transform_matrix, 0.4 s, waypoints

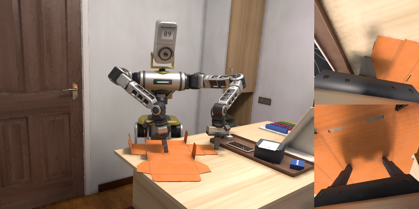R 468 -11 16, 0 21 -98, -100 0 0, 89. L 466 263 12, 0 0 -100, 1 -100 0, 0. Base. Camera 1751 -172 507, -98 8 -20, 8 100 4
right matrix: 0.002 -1.000 0.001 0.468 -0.978 -0.002 0.206 -0.011 -0.206 -0.001 -0.978 0.016; gripper: 0.089
left matrix: 1.000 0.010 0.003 0.466 0.010 -1.000 0.003 0.263 0.003 -0.003 -1.000 0.012; gripper: 0.000
base: 0.000 0.000 0.000

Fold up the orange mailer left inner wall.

right matrix: 0.006 -1.000 -0.002 0.468 -0.978 -0.006 0.208 -0.012 -0.208 0.000 -0.978 0.005
left matrix: 1.000 0.008 -0.001 0.467 0.008 -1.000 -0.002 0.257 -0.001 0.002 -1.000 0.024
base: 0.000 0.000 -0.001
